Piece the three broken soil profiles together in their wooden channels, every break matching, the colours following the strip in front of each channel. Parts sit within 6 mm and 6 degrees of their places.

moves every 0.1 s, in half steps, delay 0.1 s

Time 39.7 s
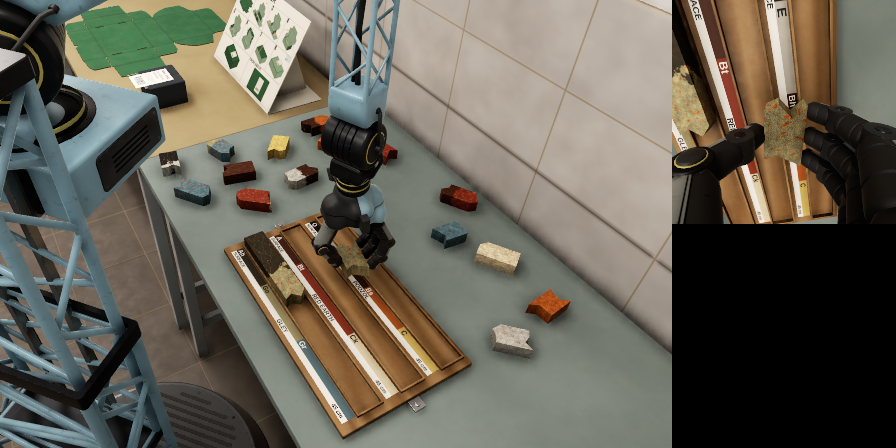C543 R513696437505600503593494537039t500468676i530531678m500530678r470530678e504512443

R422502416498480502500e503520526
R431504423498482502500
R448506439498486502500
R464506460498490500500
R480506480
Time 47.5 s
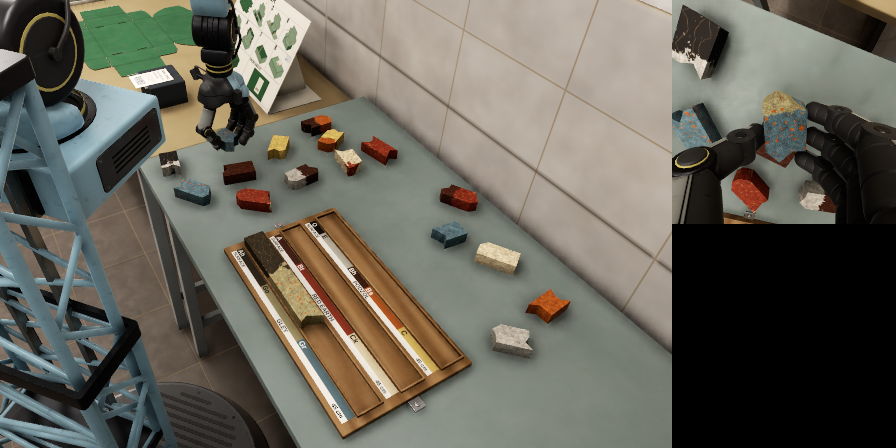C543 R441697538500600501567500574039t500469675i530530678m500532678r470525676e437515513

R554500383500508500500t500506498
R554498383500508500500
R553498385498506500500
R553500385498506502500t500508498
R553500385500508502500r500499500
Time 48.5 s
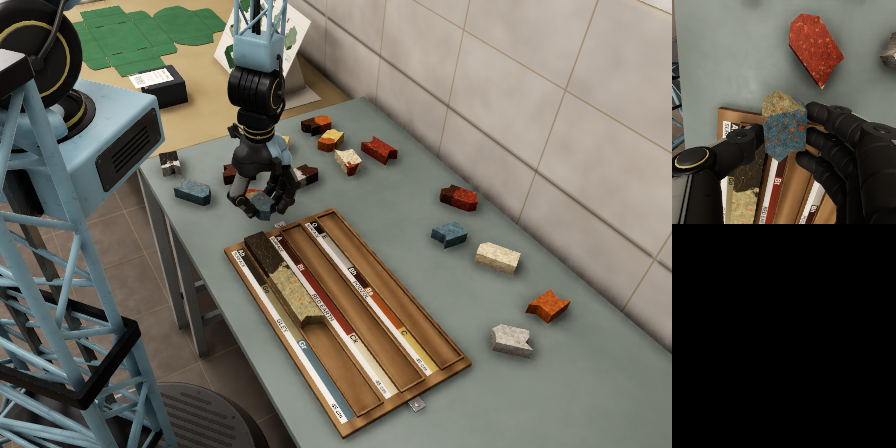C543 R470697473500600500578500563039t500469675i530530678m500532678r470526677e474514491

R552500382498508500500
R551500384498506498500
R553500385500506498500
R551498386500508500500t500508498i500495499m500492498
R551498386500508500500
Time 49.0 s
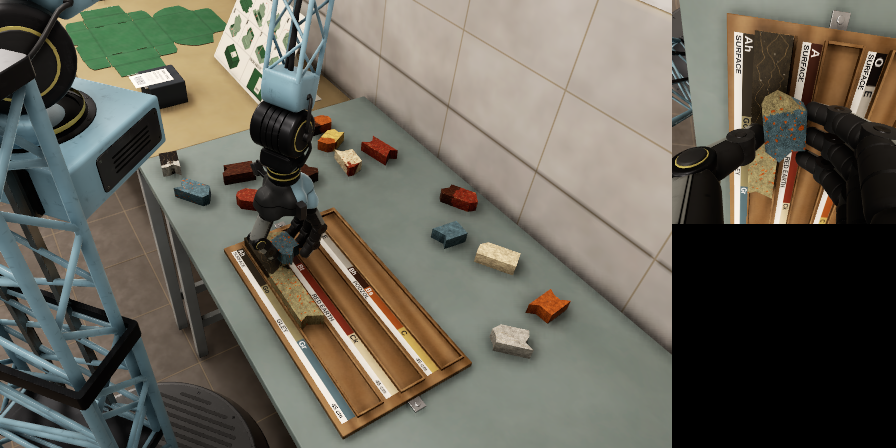C543 R484697442500600501581499558039t500469675i530530678m500532678r470526677e495516469

R551500390500508500500e550502396
R549500394498506500500e540502399
R546500400498506500500e534500397
R541502406500506500500e528500394
R536506423500506500500
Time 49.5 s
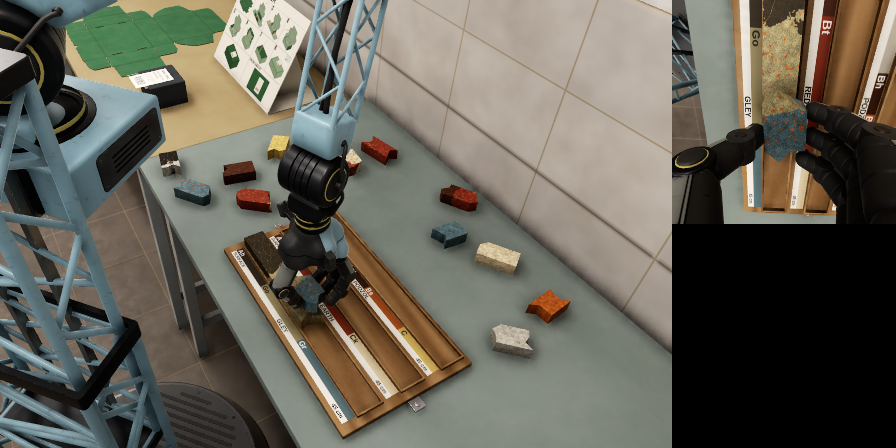C543 R496697416500600500585500553039t500469675i530530678m500532678r470526677e508516439

R525506446
R513504471
R505502488
hold
hold
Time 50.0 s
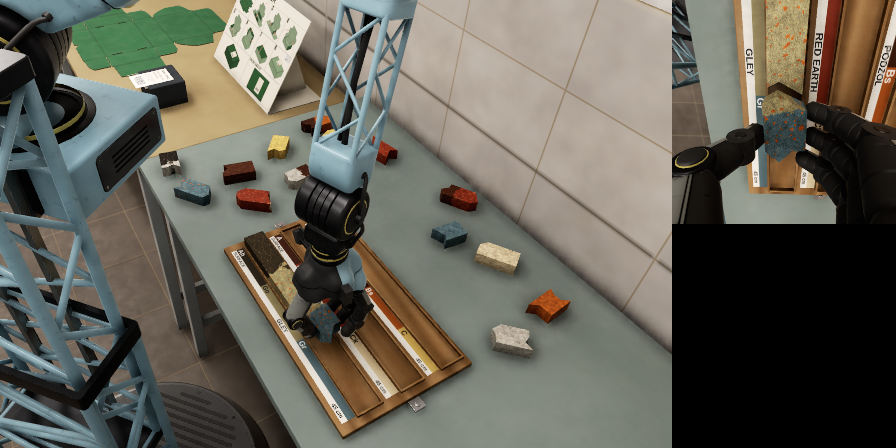C543 R503698400500600500586500550039t500469675i530530678m500532678r470526677e512517424

hold
hold
R496518504500506498500
R493536505500510498500
R495540506500506500500
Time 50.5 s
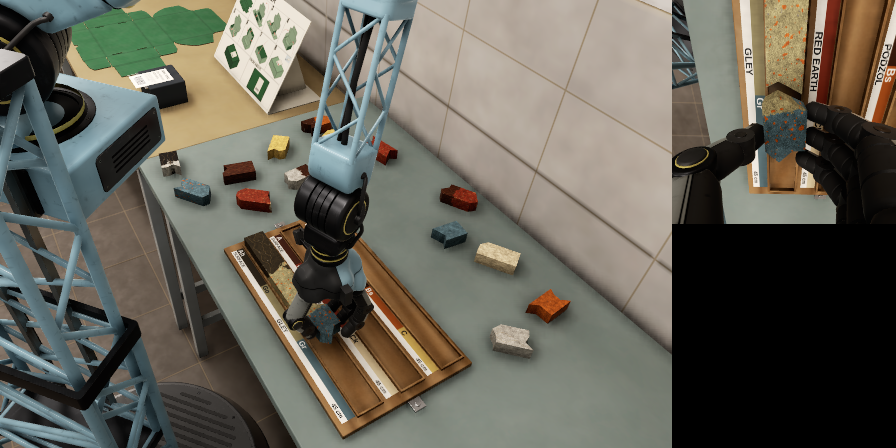C543 R503700401500600500587500549039t500469675i530530678m500532678r470526677e512519426

R498532504
R496524502
R498518504
R497512506
R498506504
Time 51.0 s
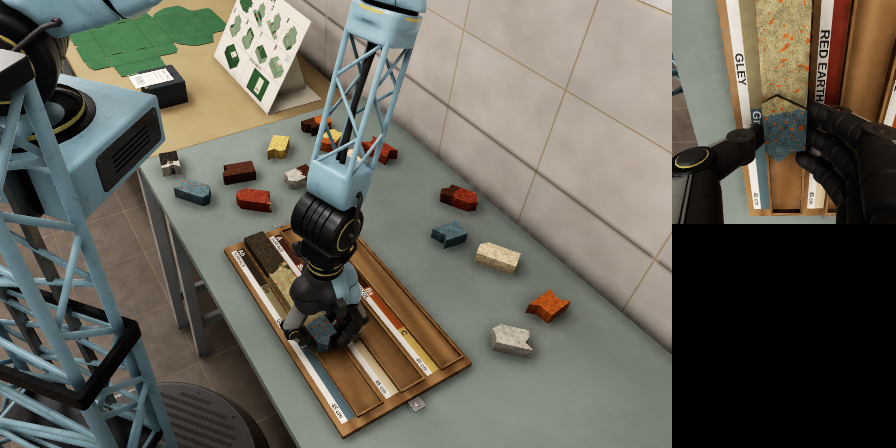C543 R502708402500600500588500547039t500469675i530530678m500532678r470526677e516529430

hold
R498500502
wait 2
Rt500504499i500498499m500496499
R498498502t500501500i500499500m500499500
Rt500499500i500501500m500501500r500501500
hold
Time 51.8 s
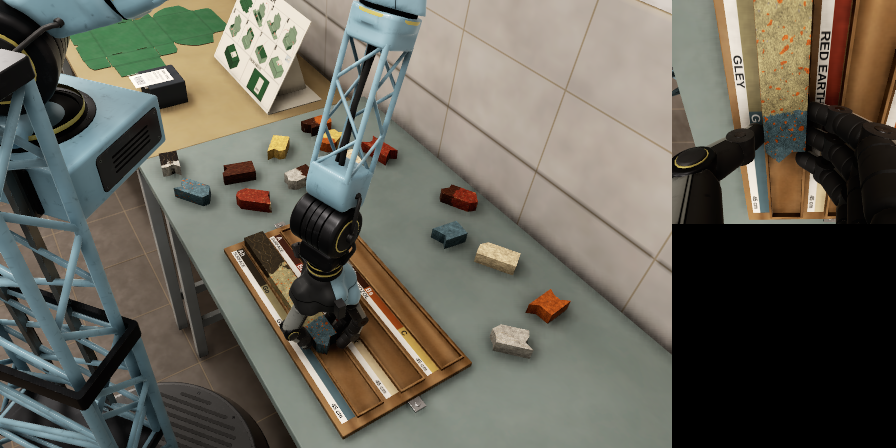C543 R502709402501600500589499547040t500468675i530530678m500532678r470526677e516530432

Rt500499500i500501500m500501500r500502500
Rt500499500i500501500m500501500r500502500
R500498500t500495500i500505500m500505500r500506500
R500486500t500490500i500508500m500508500r500511501
R500468500t500490500i500509500m500508500r500514501
R498452504m500504500r500510501
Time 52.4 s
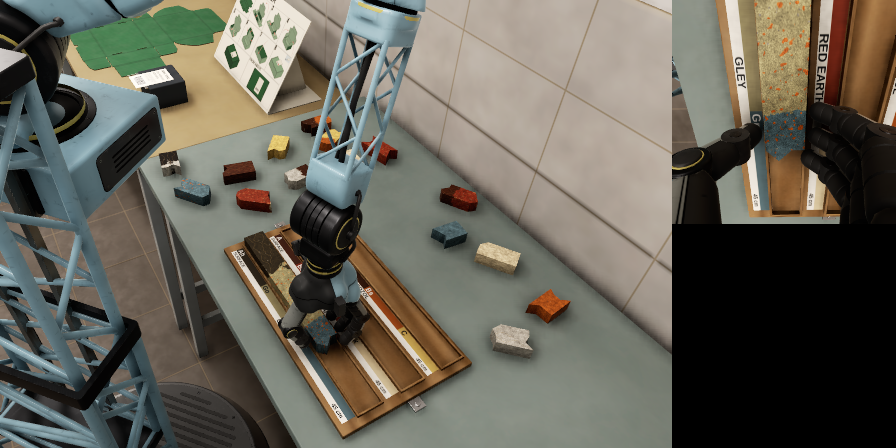C543 R502707402500600500588500547054t500461676i530537678m500539678r470535677e516528431

R495446512500498500500
R483458532500494500500
R472478558500490500500
R458494582500488502500e476496580
R448498599500484502500e474496578
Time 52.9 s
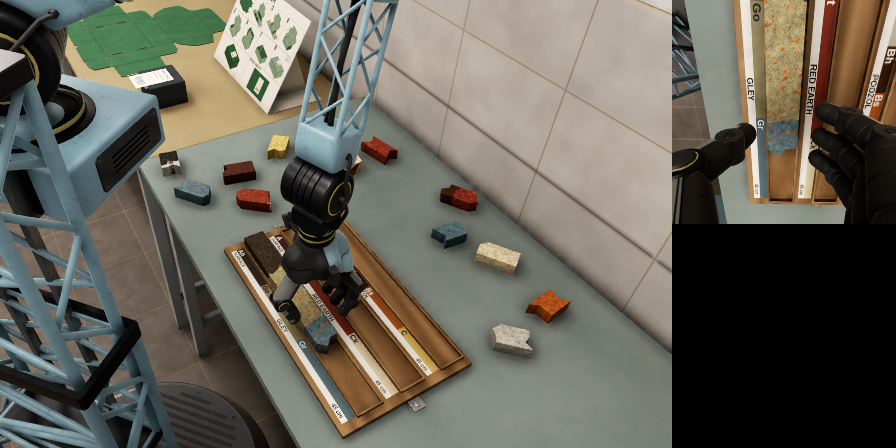C543 R498697411501600500586499551062t500456676i530542678m500541678r470542678e509517436

R440498605500482500500e473496574
R435500606500482500500e473498570
R436500604500482500500e467502575
R438500598502482500500
R436500596502482500500
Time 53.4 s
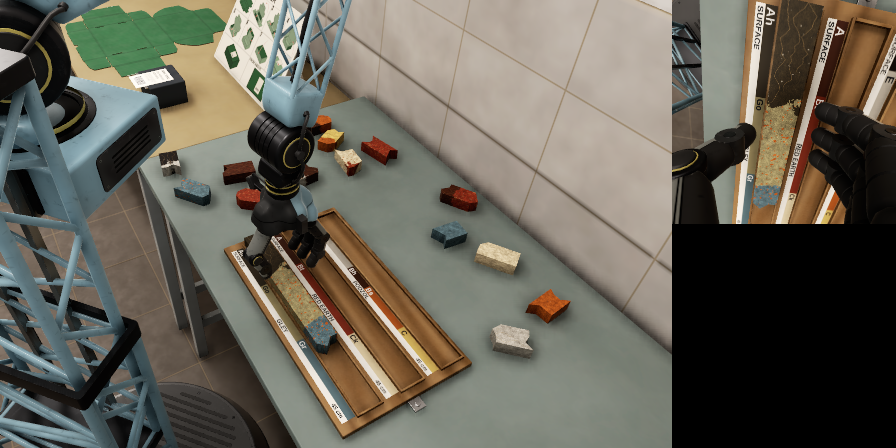C543 R483697436500600500578500563062t500456676i530542678m500541678r470542678e501516457

R434500596500484500500
R432500596500484500500
R429498593500482500500
R427498593500482502500
R425500591500482502500
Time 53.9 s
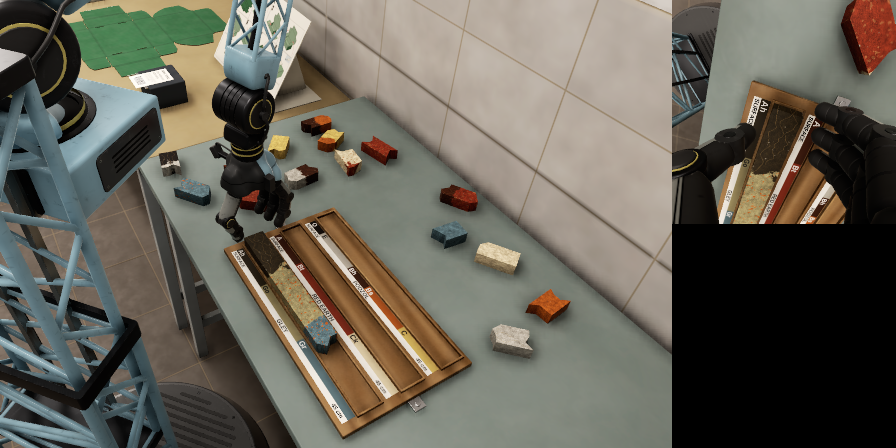C543 R465697462501600500566500575062t500456676i530542678m500541678r470542678e482516486

R425500591502482500500
R421500591502482500500
R417500590500482500500
R415502590500482500500
R417504586500482500500
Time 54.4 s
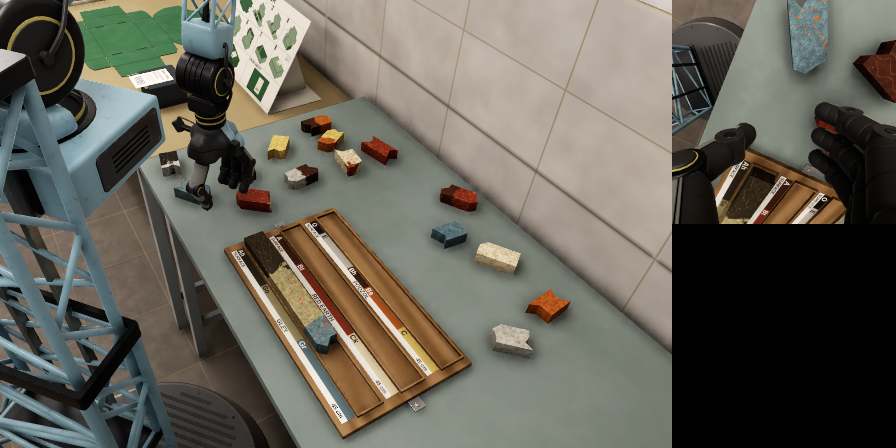C543 R442697489500600500552500586062t500456676i530542678m500541678r470542678e454515505

R424506575500484500500
R436506562500486500500
R453506546502490500500
R469506527502494500500
R487504513
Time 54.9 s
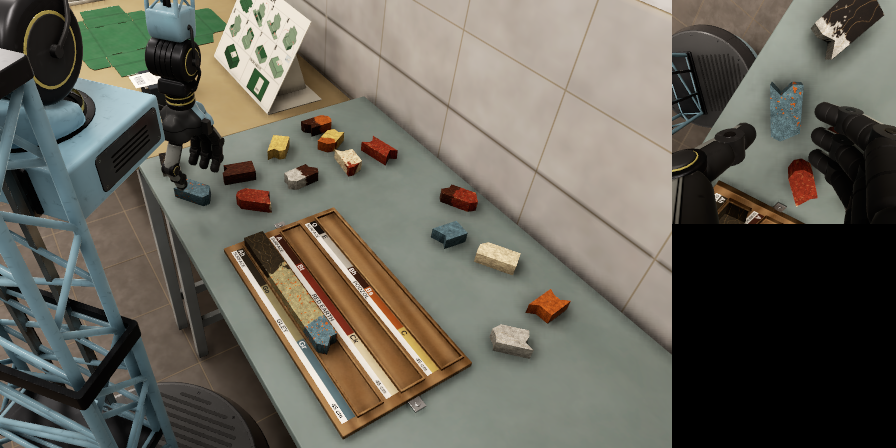C543 R425698506500600500541500591062t500456676i530542678m500541678r470542678e429515515

hold
hold
hold
R500524498500498502500t500502500i500498500m500497500r500498500
R500548500t500506500i500494500m500494500r500494500
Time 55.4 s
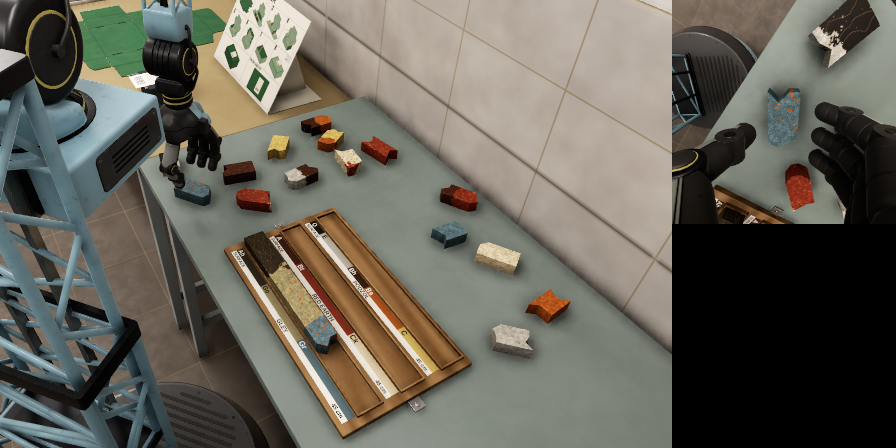C543 R424699507500600500540499592062t500456676i530542678m500541678r470542678e427515516

R502556500500498500500t500509500i500491500m500491500r500491500
R500548500t500511500i500489500m500494500r500489500
R498532498t500505500i500495500m500494500r500495500
R500520500t500505500i500495500m500495500r500495500
Rt500503499i500498499m500498499r500499499
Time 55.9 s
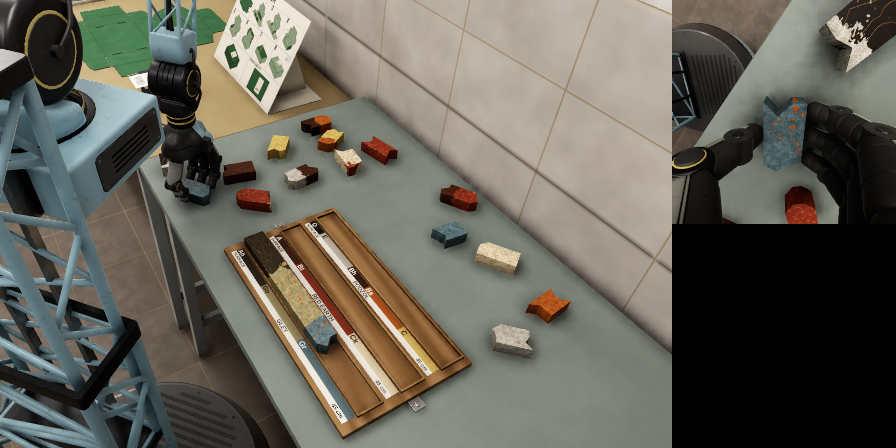C543 R424711507500600500539500592043t500466676i530531678m500532678r470532678e430528522

Rt500510498i500495499m500496499r500495499
Rt500517495i500492498m500493498r500492498
Rm500492498
R500496500i500491498m500491498r500491498
R500480500t500514496m500492498
R502460498t500513496r500492498
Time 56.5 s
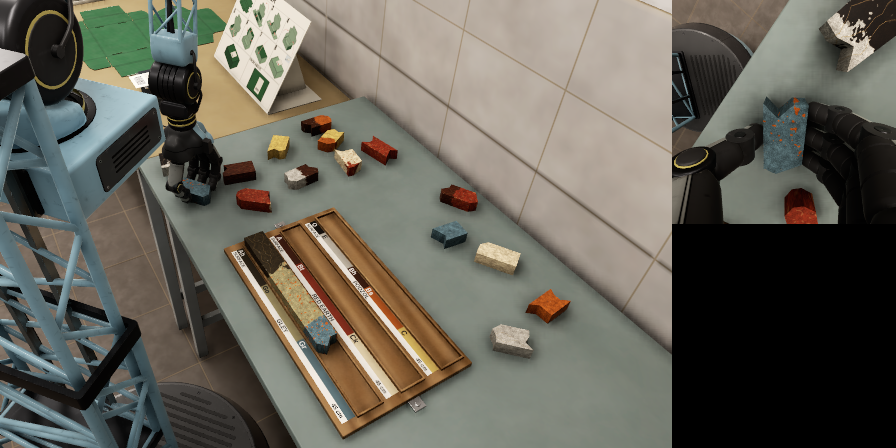C543 R424711507500600500539500592039t500468675i530530678m500530678r470531678e430529522

R507446495i500492498m500493498
R515444487500502500500t500512497
R533450469500506500500r500493499
R551460449500510500500
R569476428500512500500
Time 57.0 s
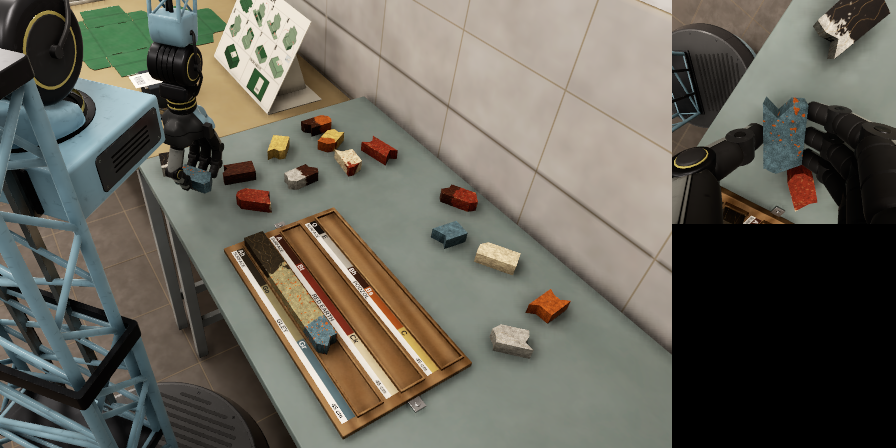C543 R426700505500600501540499592039t500468675i530530678m500530678r470530678e432516515

R583492416498514502500m500494499
R587500408498516502500t500512497i500493499
R586500406500516500500t500511497
R582498405500516500500
R577498407500516500500
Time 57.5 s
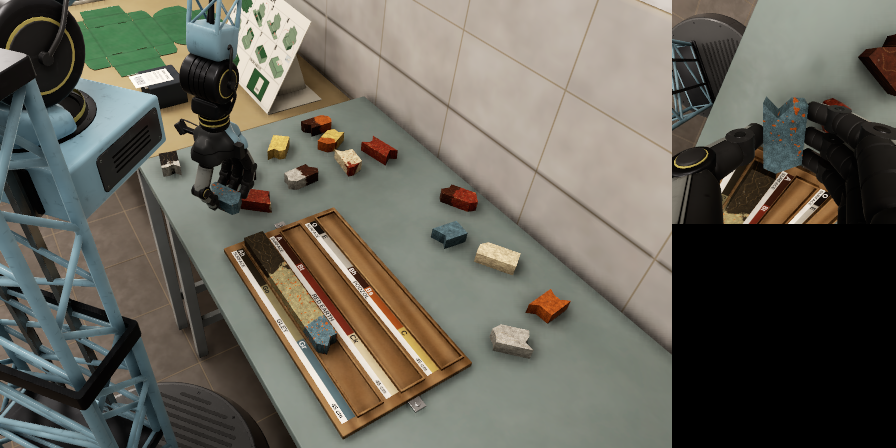C543 R446696484500600500551500586039t500468675i530530678m500530678r470530678e460515502

R577500407500514500500t500510497r500494498
R575500407498514500500i500494498e584506424
R571500409498514500500m500495499e576504421
R569500408500514498500e575502411
R569498406500514498500e572500401
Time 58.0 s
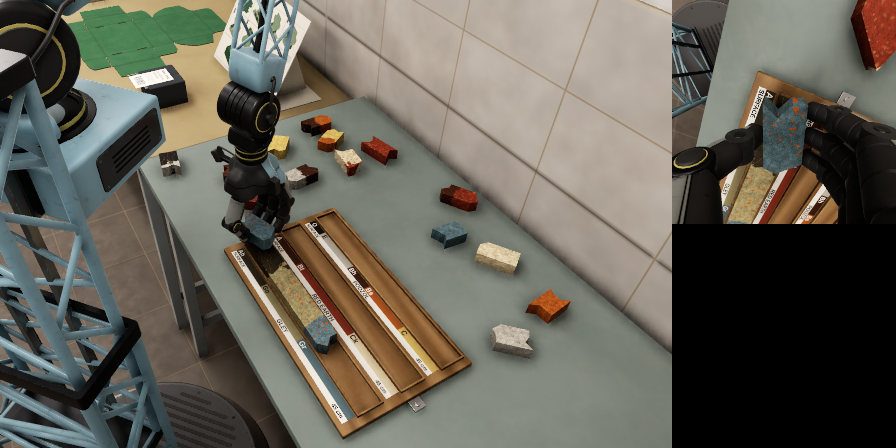C543 R467696459499600500562500578039t500468675i530530678m500530678r470530678e486516481

R567498406500516500500e565496394
R565498406498516500500t500512497i500493499m500494499e557496387
R563500406498514500500e549496388
R562500404500514500500e538498403
R564500400500514498500e528500418
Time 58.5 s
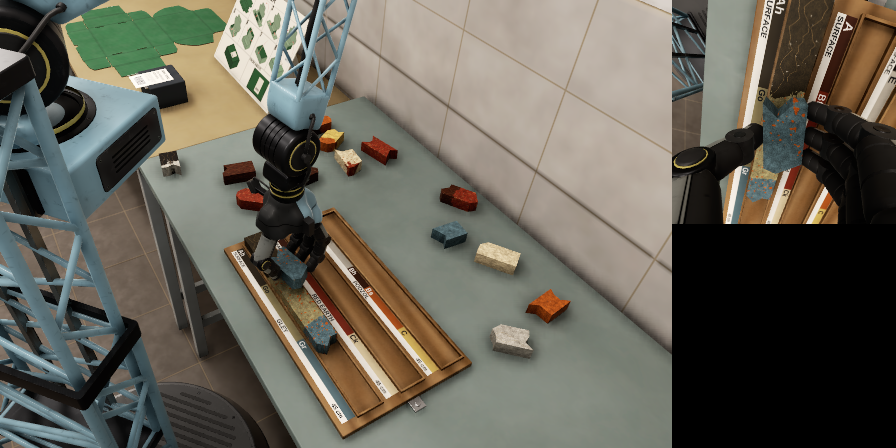C543 R486696431499600500573500568039t500468675i530530678m500530678r470530678e503515451

R563498394500516500500e524500422
R563498392500516500500t500511497m500495498r500494499e520502422
R561500393498514500500e518504419
R551502407498512500500e513502407
R542504422500512498500e510500400
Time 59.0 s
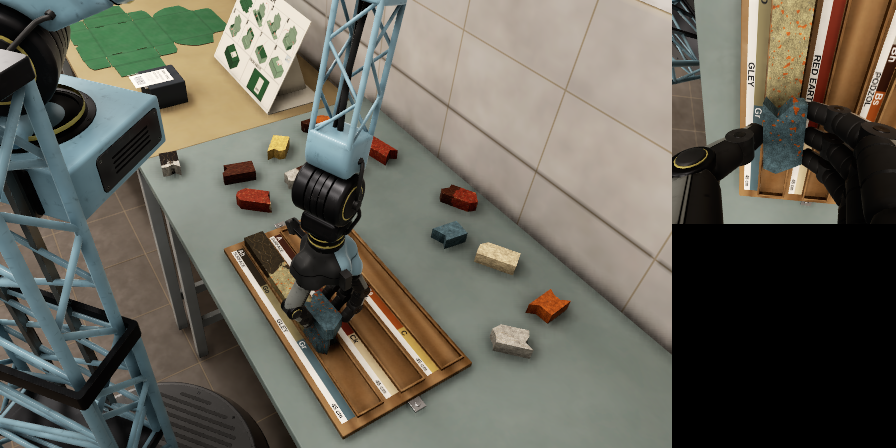C543 R503697403499600501582500557039t500468675i530530678m500530678r470530678e510515427

R530506443500508498500e506502416
R520504462500506500500e502502440
R512502483
hold
R500498500
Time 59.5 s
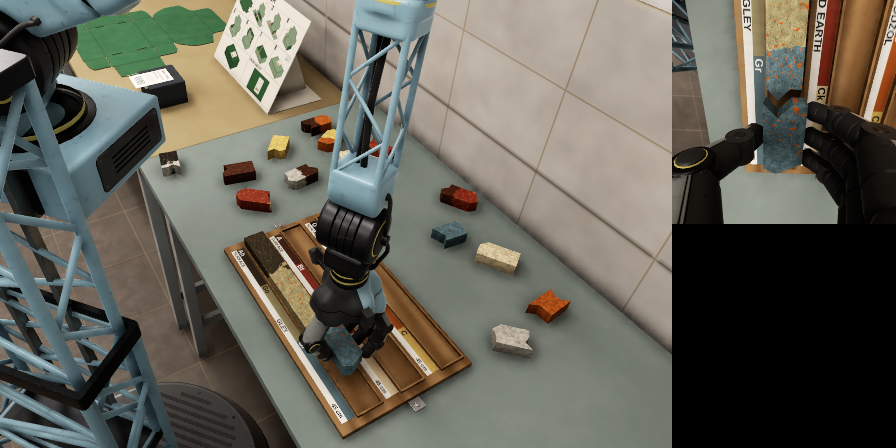C543 R511698389499600501586500551039t500468675i530530678m500530678r470530678e511516407

hold
R498502500
R496518502
R495534506
R495538506500498500500
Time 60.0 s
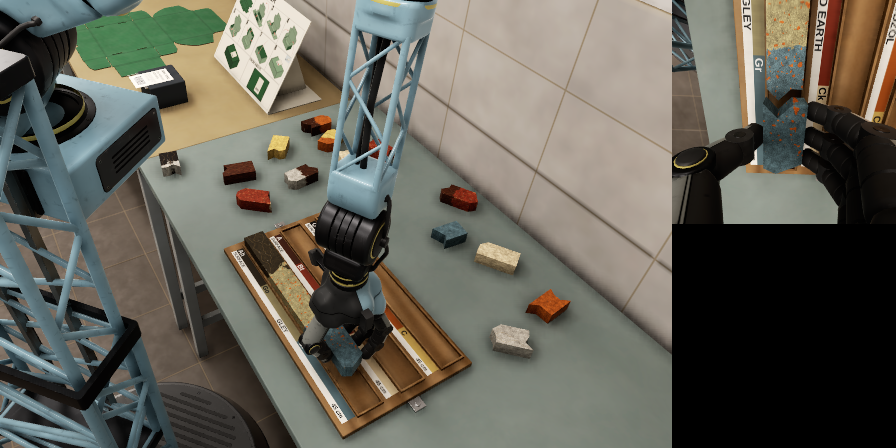C543 R510699389500600501586500551039t500468675i530530678m500530678r470530678e513517409

R498532502
R496526504
R496518504
R498512504
R498506504
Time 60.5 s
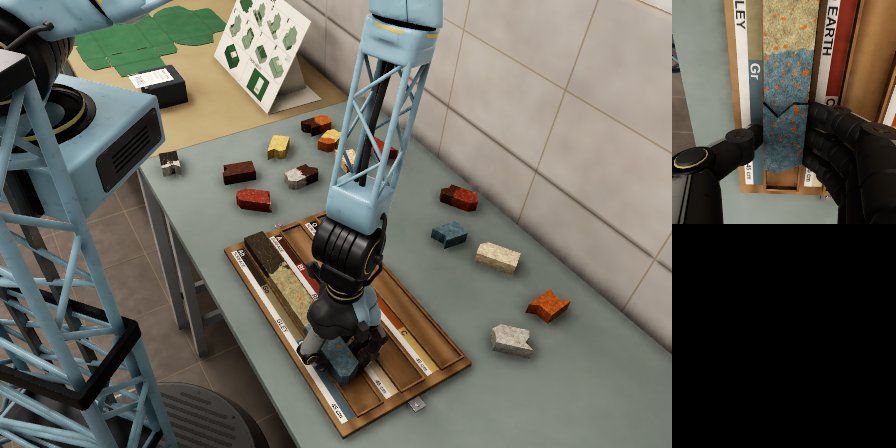C543 R510708390499600501586500552039t500468675i530530678m500530678r470530678e517527416

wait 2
Rt500508498i500495498m500496499r500495499
R498498502t500503500i500498500m500499500r500498500
Rt500499500i500501500m500501500r500501500
hold
Ri500501500m500501500r500501500
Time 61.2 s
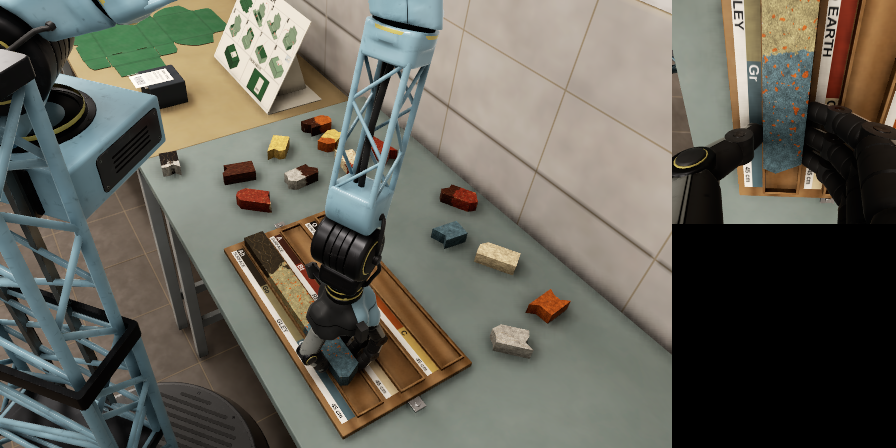C543 R510708391500600501586500552041t500467676i530531679m500531678r470531678e517528418

Rt500499500i500501500m500501500r500501500
R500498500t500497500i500503500m500503500r500503500
R500484500t500493500i500508500m500506500r500506500
R500466500t500490500i500510500m500509500r500509500
R504452504500498500500t500493500
R509446513500494500500
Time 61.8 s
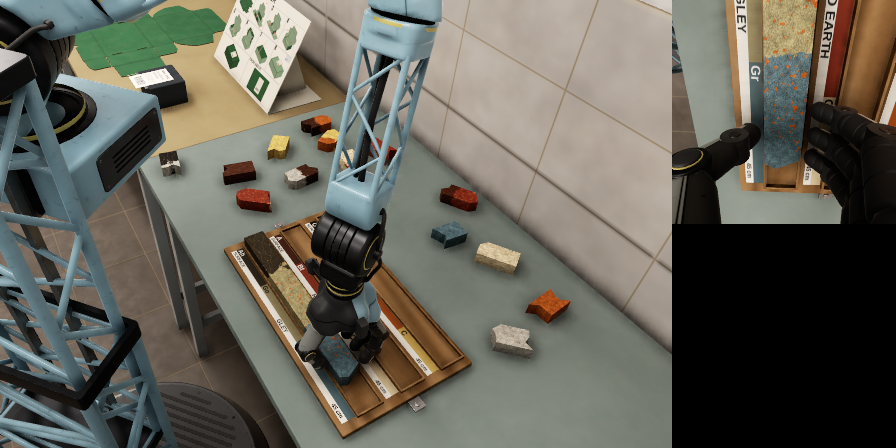C543 R509705391500600501586500552054t500460676i530538679m500538678r470538678e516524416

R525458533500484500500
R539478552502474500500t500499500
R546494563502470500500
R548498559500470500500
R546498559500472500500i500500499e497504423
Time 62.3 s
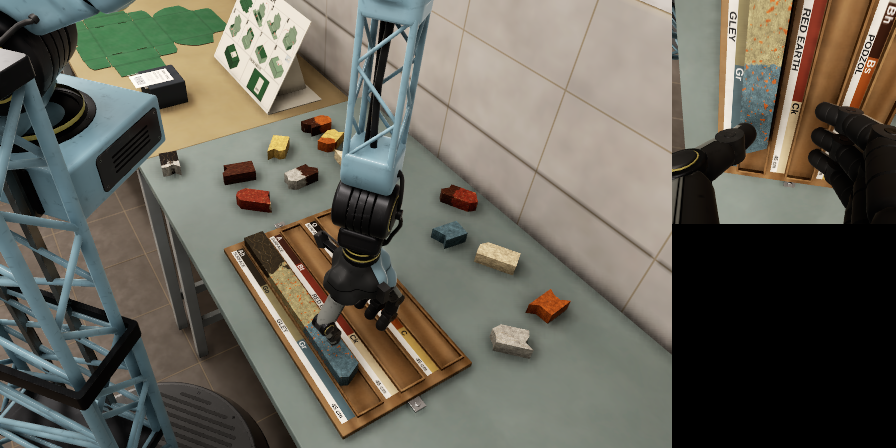C543 R517696401500600501575500566062t500457676i530542679m500541678r470542678e510513407

R552498565502468498500e502514440
R562500586502458500500e509526451
R573500598502452500500e514538457
R577500600502450498500e519544474
R575500600502450498500e523548490
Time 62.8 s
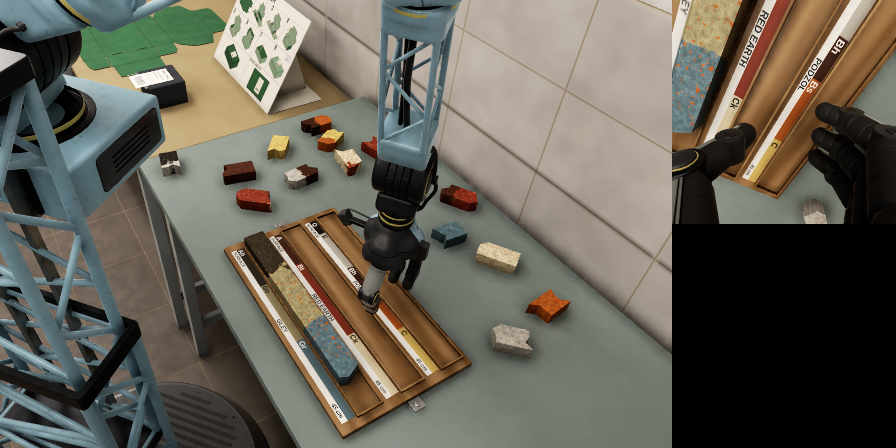C543 R532696421499600500548501588062t500456676i530542678m500542678r470542678e511518391

R574500602500450498500e526550503
R576500602500450498500
R575500600502450498500
R575500600502450498500e526560525
R575502600500450498500e527566531
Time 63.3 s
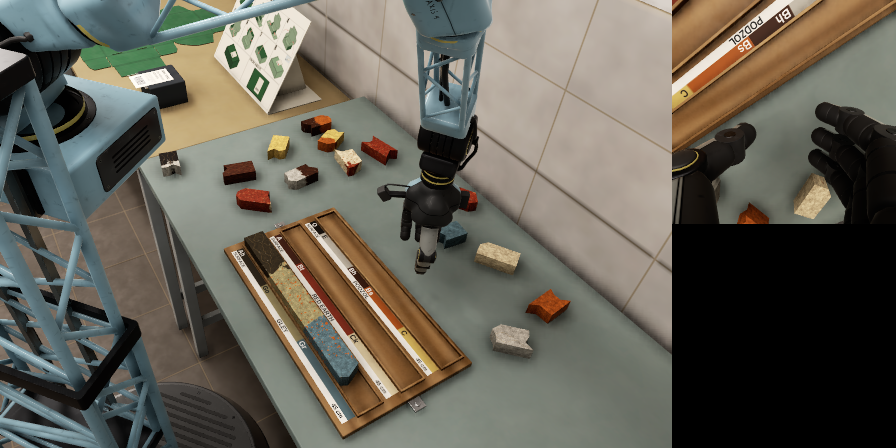C543 R552696448499600500503500600062t500456676i530542678m500542678r470542678e518533392

R571506595500454498500
R564508585502458498500
R551508569502464498500
R536506548500476498500
R521506528500486496500e505522513
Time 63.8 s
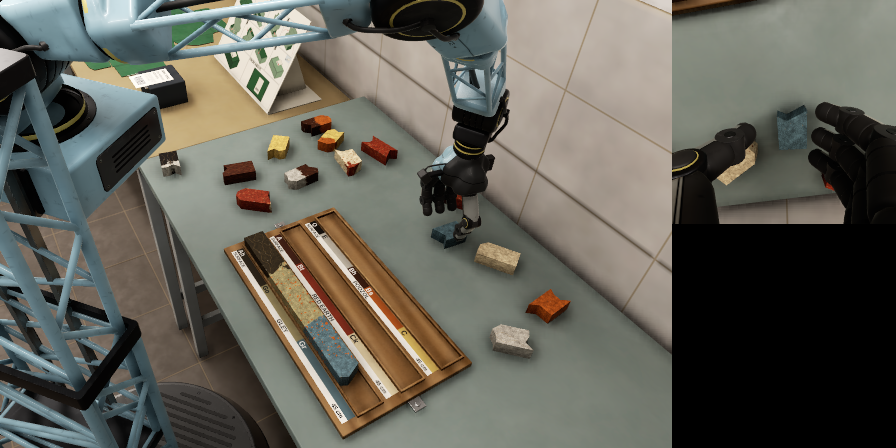C543 R570697471499600500463500593062t500456676i530542678m500542678r470542678e524549402

R509502511e502510500
Re500502498
R500498500
hold
hold
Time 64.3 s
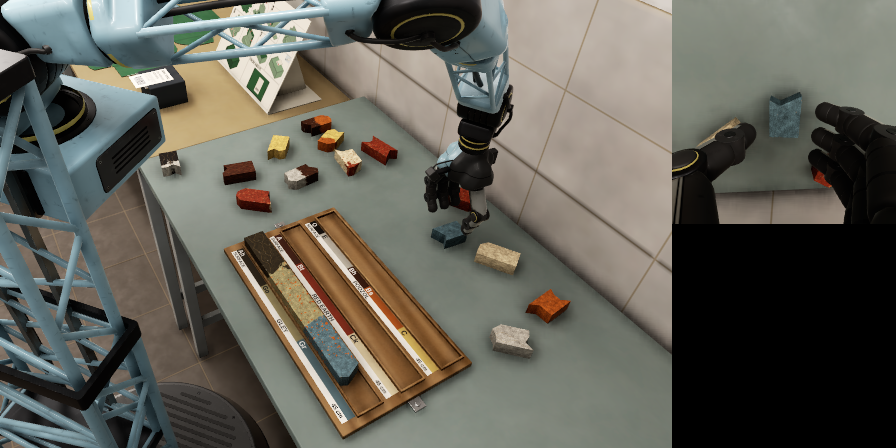C543 R573698475500600500457500590062t500456676i530542678m500542678r470542678e525552404

R498526500t500501500i500499500m500499500r500498500
R498552502500498500500t500505500i500496500m500495500r500495500
R498562502t500508500i500492500m500492500r500492500
R500550500500500500500t500511500i500490500m500489500r500490500
R498532500t500505500i500490500m500495500r500495500
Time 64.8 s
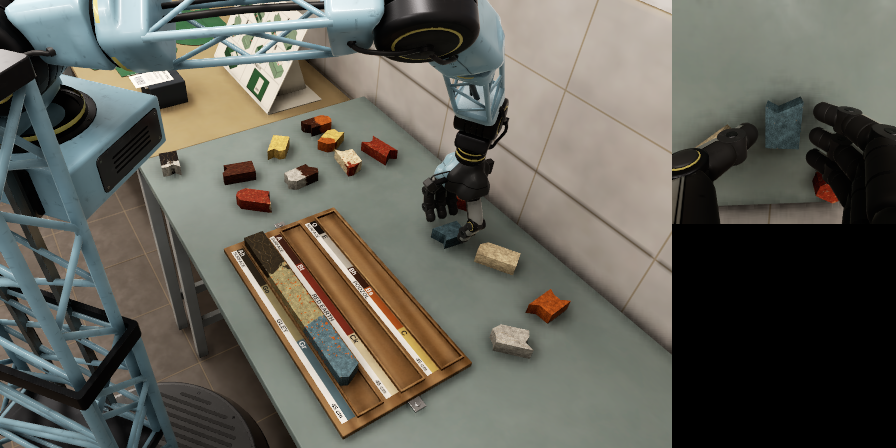C543 R573707475500600500456500590054t500460676i530539678m500537678r470537678e526558406

R500518500t500505500i500496500m500495500r500495500
R500508500t500501500i500501500m500499500r500499500
Rt500508498i500498499m500496499r500496499
Rt500515496i500494499m500493498r500493498
R498500500t500518494i500492498m500491497r500490497
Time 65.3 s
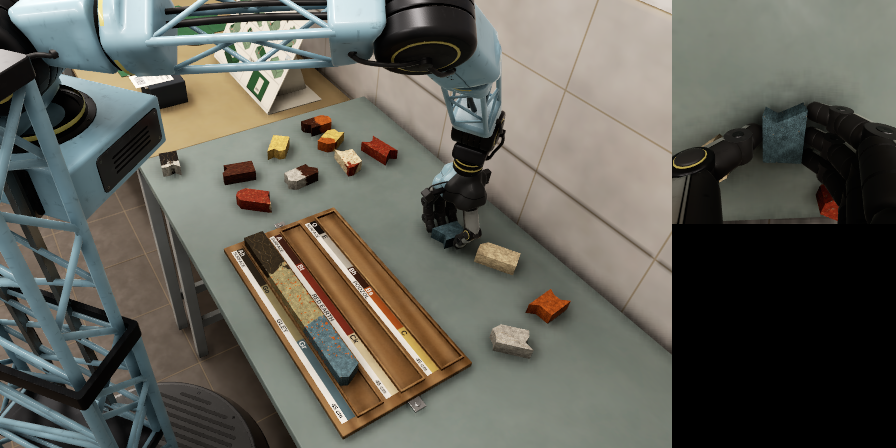C543 R573712475500600500456500590041t500466676i530531678m500531678r470531678e527562407

Rt500516495m500491498r500491498
Ri500492499m500490498r500490498
Rt500515496m500491498r500491498
R498498500t500514496
Ri500493498
Rt500513496m500492498r500492498
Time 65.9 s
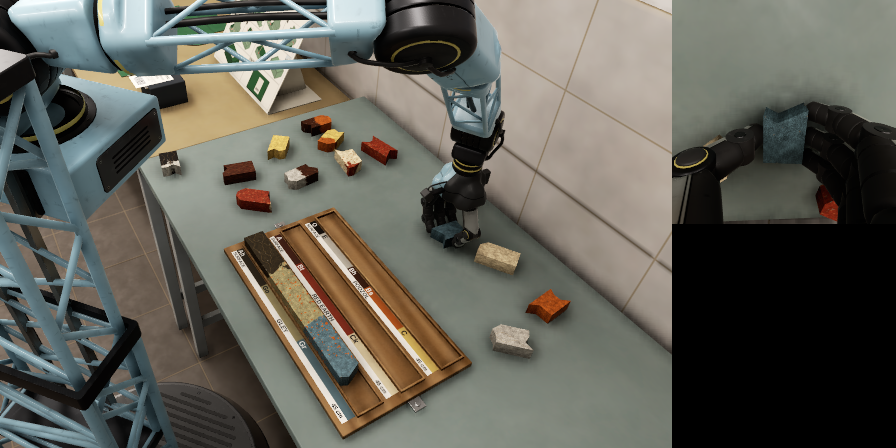C543 R573712475500600500456500590039t500468675i530530678m500530678r470530678e527562407

Rt500512497i500494498
hold
R500488502
R500468500i500494499e497482486
R498450496500502500500e496468483
R495444489500504500500
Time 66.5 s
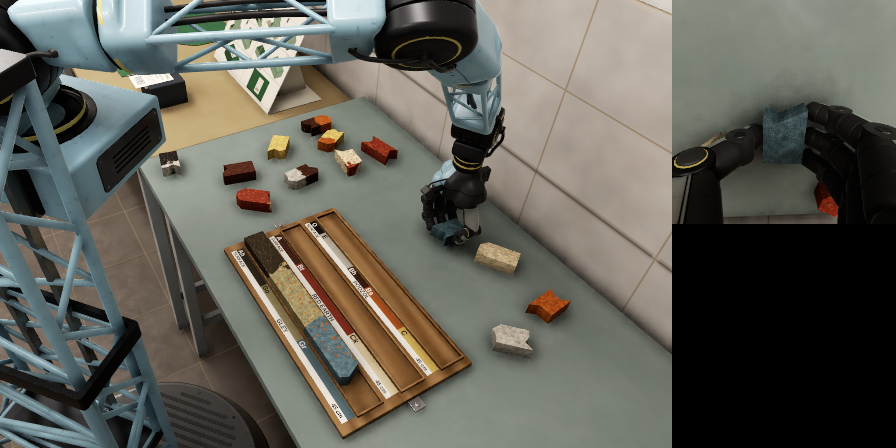C543 R573709476500600500456500590039t500468675i530530678m500530678r470530678e527560406

R486446477502510500500
R474454453502520502500
R461468426500530502500e483444450
R451484407500538502500e479444446
R446496396500544502500e477446448
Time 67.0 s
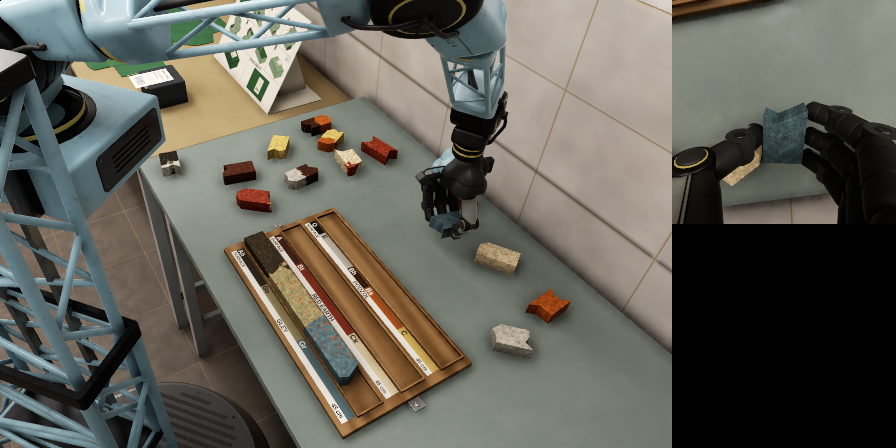C543 R567697466500600500470500595039t500468675i530530678m500530678r470530678e523545398

R444500394500544502500e475446451
R442500394500544502500e474450453
R442500394500544502500e474452457
R444498394500544502500e473456463
R444498394500544502500e471456463
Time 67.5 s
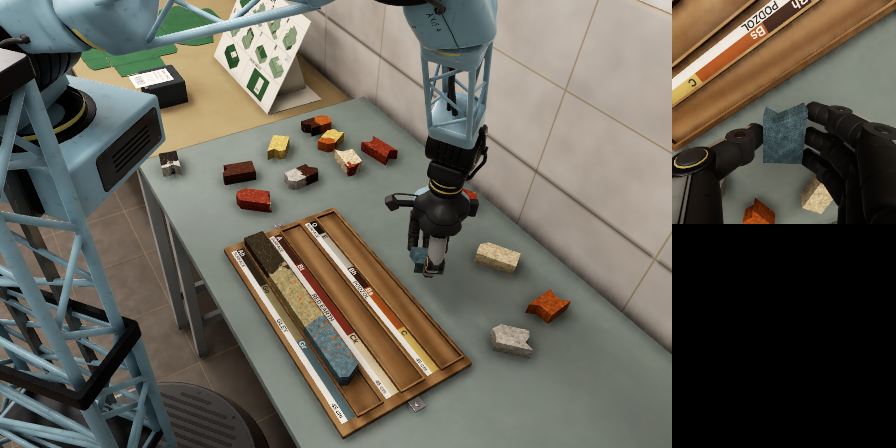C543 R552696437500600501510499599039t500468675i530530678m500530678r470530678e516531385

R442500394500544502500e473460467
R442500392500544502500e475464471
R444500394500544500500e474466473
R444498394498544500500t500511497m500493498r500493498e476472478
R442498394498544502500e478474478
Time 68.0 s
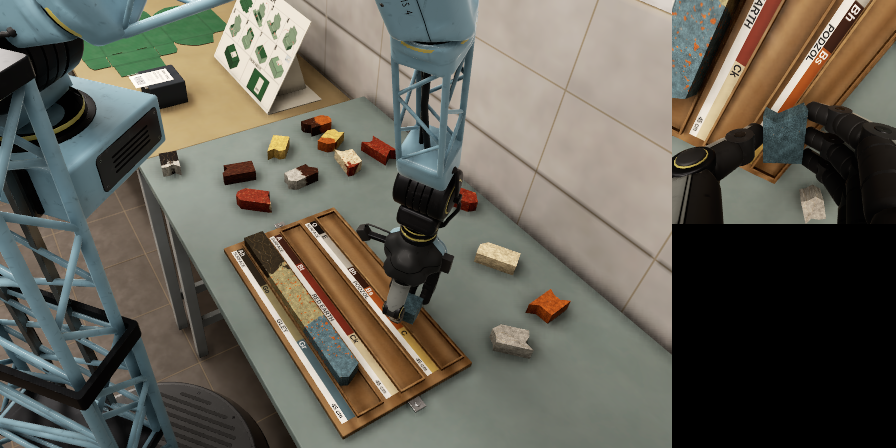C543 R537696409500600502550498587039t500468675i530530678m500530678r470530678e509520377

R444498396500544502500
R445502400500540502500
R451504409500536502500
R463506430498530500500
R473508451498522500500
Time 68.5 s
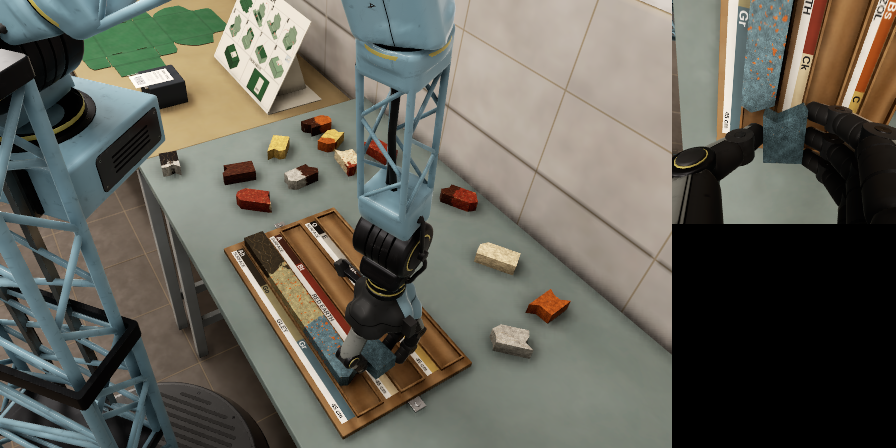C543 R523697382501600502579498561039t500468675i530530678m500530678r470530678e504515371

R484504474498512502500
R493502487
hold
hold
hold
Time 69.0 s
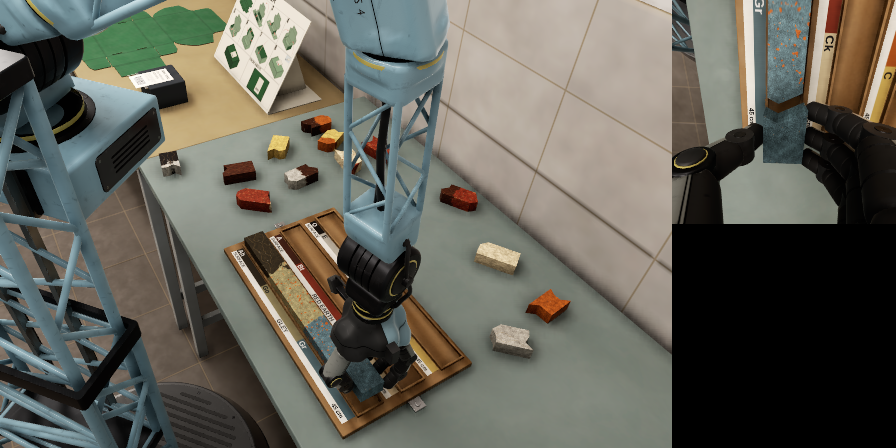C543 R519698374500600502585499552039t500468675i530530678m500530678r470530678e504515370

hold
hold
hold
R500500500500500498500
hold
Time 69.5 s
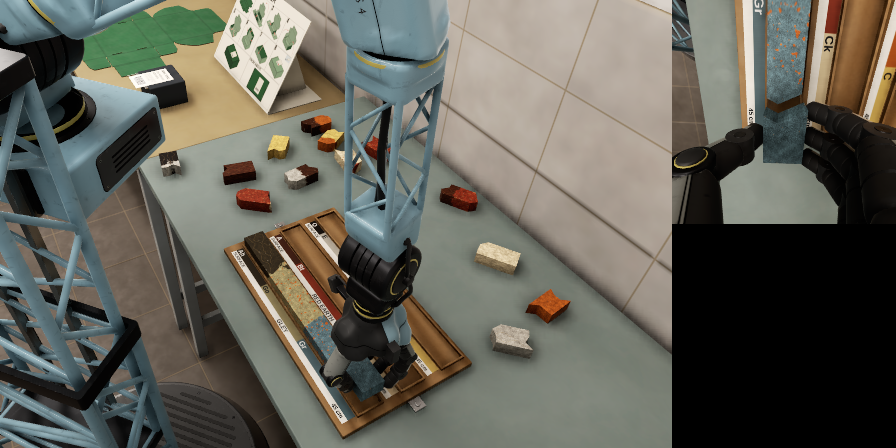C543 R519698375500600501585499553039t500468675i530530678m500530678r470530678e504515370

R500498500
hold
R500502500
R497520506
R495538508
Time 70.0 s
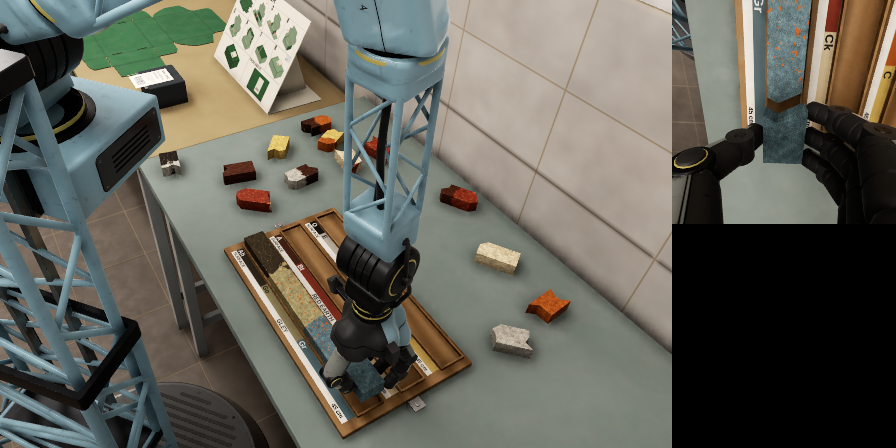C543 R519698374501600501585498553039t500468675i530530678m500530678r470530678e504515372

R495540506
R498532502
R498524500
R498518504
R498512504
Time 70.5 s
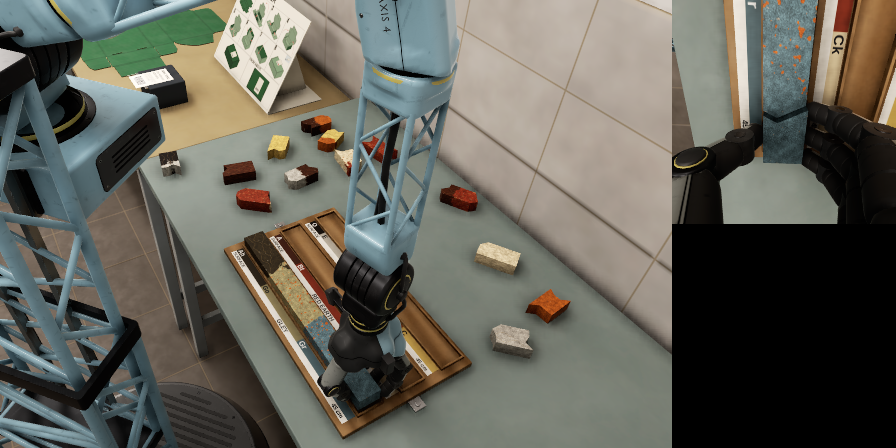C543 R519707376501600502585498552039t500468675i530530678m500530678r470530678e512524381

hold
hold
hold
hold
Rt500509498i500495499m500495499r500495499
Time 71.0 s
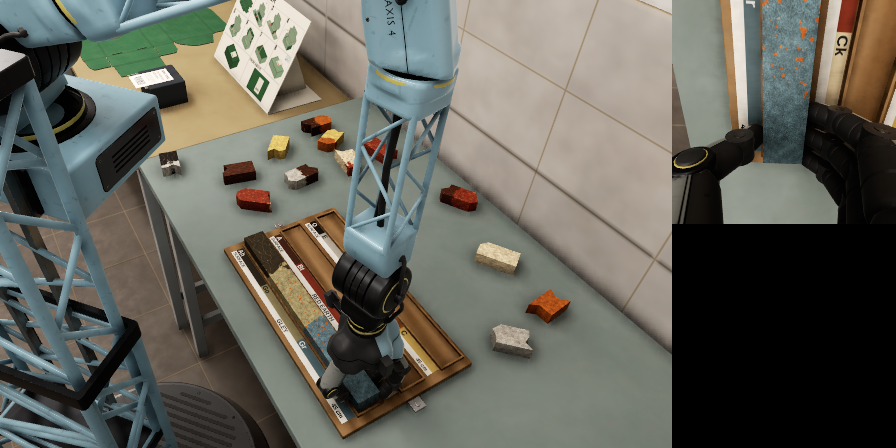C543 R518709376501600501585498553039t500468675i530530678m500530678r470530678e514525384

Rt500503500i500498500m500498500r500498500
Rt500499500i500501500m500501500r500501500
hold
Rt500499500i500501500m500501500r500501500
Ri500501500m500501500r500501500
R500498500t500497500i500503500m500503500r500503500
R500484500t500493500i500507500m500507500r500507500
R500466500t500490500i500509500m500509500r500509500
R497450506500502500500t500493500
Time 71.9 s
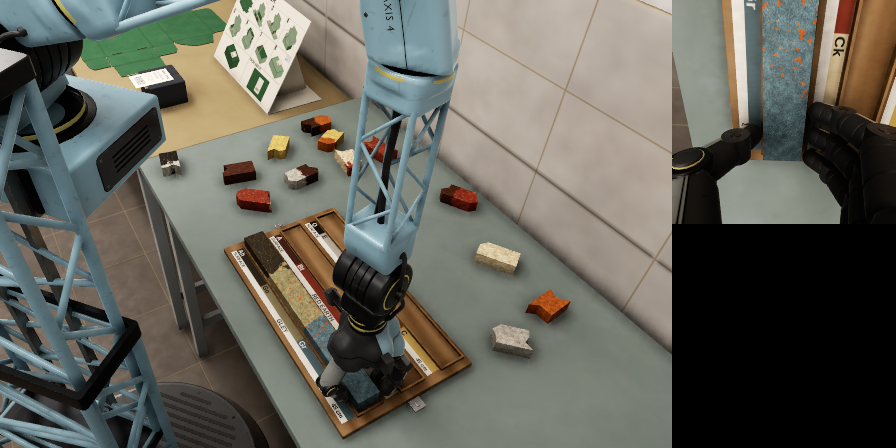C543 R518707376501600501585498553051t500462676i530536678m500536678r470536678e513524383

R492446515500504500500
R485460533500510500500i500502500
R475480552502518502500
R469492565500522502500e509490577
R465496575500526502500e512496600
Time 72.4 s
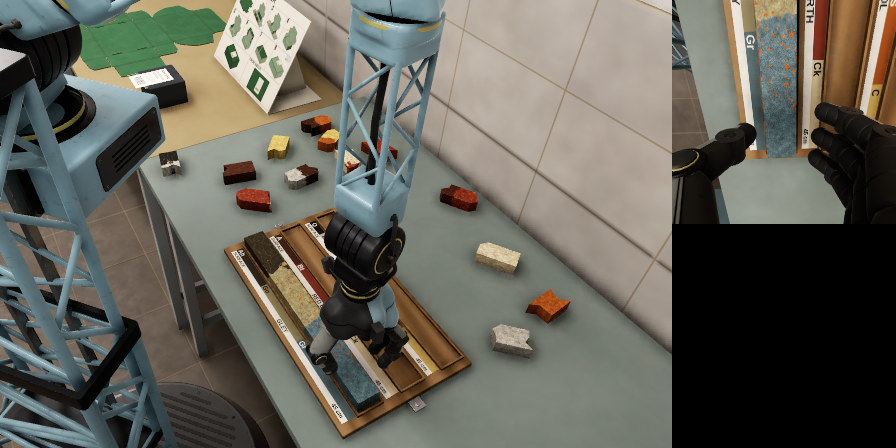C543 R514697384501600502590498544061t500457676i530542678m500541678r470541678e508513387

R459498588500530500500e513500612
R456500596498532500500
R454500598498534502500
R452500604500536502500
R447498611500538500500
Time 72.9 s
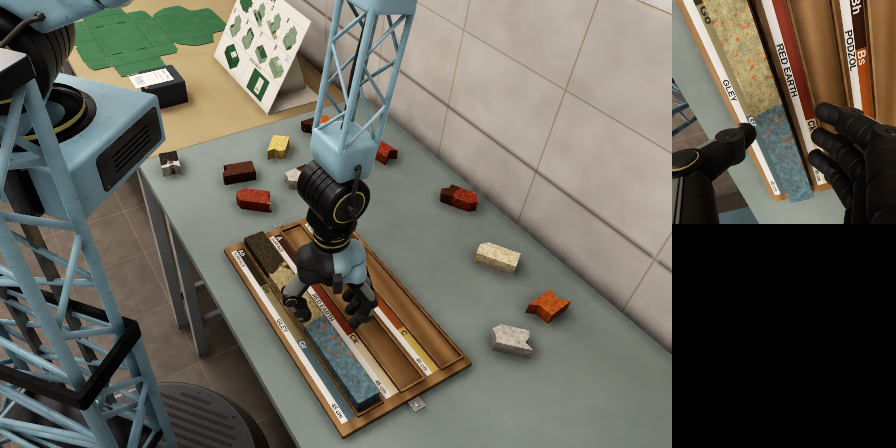C543 R505697406501600501598499519061t500457676i530542678m500541678r470541678e510513416

R444500617500540500500
R444500621500540502500
R444500617500540502500
R444500617500540500500
R444500619500540500500
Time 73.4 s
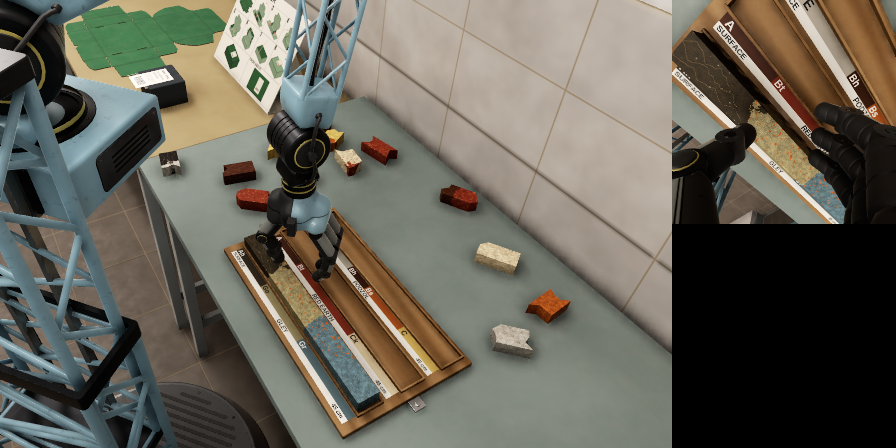C543 R489696440501600500598499478061t500457676i530542678m500541678r470541678e504514447

R444500619500540500500
R446498617502540502500
R446498617502538502500
R446500617500538500500
R444500619500540500500
